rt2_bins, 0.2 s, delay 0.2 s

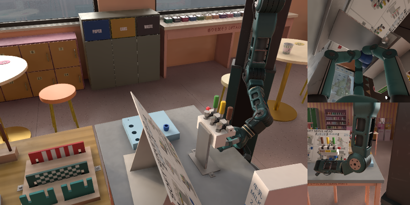R 495 -110 87, 67 -74 0, 3 3 100, 10, tips 0 -4 145, 15 9 150, -17 10 151. Base. Camera 1307 -59 750, -80 -31 -52, -36 93 0

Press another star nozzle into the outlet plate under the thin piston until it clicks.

0 133 124 129 128 124 124 255 128 128 128 128 128 128 128 128 128 128 128 128
